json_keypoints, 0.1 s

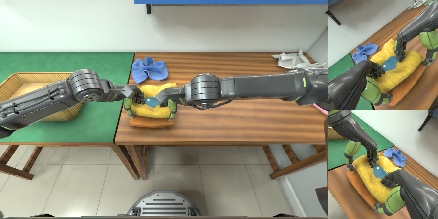R 424 -9 73, -6 20 -98, 94 35 1, 57, tips 15 11 124, 21 83 125, 4 83 126, -12 84 121, -27 85 109. L 440 104 70, -7 -20 -98, -94 34 0, 58, tips 15 -10 125, 21 -83 125, 4 -83 125, -13 -84 121, -28 -86 109. Base. Head 0 52. Camera 97 0 494, 62 0 -78, 0 -100 0
{"right": {"points": [431.4, -32.3, 190.2, 387.9, -21.9, 72.3, 460.5, 4.8, 73.3], "thumb": [15.2, 10.6, 124.2], "index": [21.1, 83.0, 125.4], "middle": [4.0, 82.8, 125.5], "ring": [-12.4, 83.9, 121.3], "little": [-27.5, 85.5, 109.1]}, "left": {"points": [448.3, 127.7, 187.4, 403.6, 117.2, 69.8, 477.1, 90.7, 70.2], "thumb": [15.2, -10.0, 124.7], "index": [21.1, -83.4, 125.3], "middle": [3.7, -82.9, 125.1], "ring": [-12.6, -83.8, 121.3], "little": [-27.7, -85.8, 109.2]}, "base": [0.0, 0.0, 0.000], "head": [-0.001, 0.899]}

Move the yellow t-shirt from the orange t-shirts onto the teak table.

{"right": {"points": [431.8, -31.9, 188.9, 388.3, -21.3, 71.3, 459.6, 4.9, 71.8], "thumb": [15.1, 13.0, 124.2], "index": [21.1, 80.6, 125.4], "middle": [4.0, 80.8, 125.4], "ring": [-12.4, 81.5, 121.9], "little": [-27.5, 83.0, 109.1]}, "left": {"points": [448.4, 127.2, 187.2, 404.2, 116.3, 69.7, 476.2, 90.4, 70.0], "thumb": [15.3, -12.6, 124.7], "index": [21.1, -80.9, 125.3], "middle": [4.6, -81.2, 125.1], "ring": [-12.6, -81.5, 121.9], "little": [-27.7, -83.3, 109.3]}, "base": [0.2, -0.1, 0.000], "head": [0.001, 0.899]}
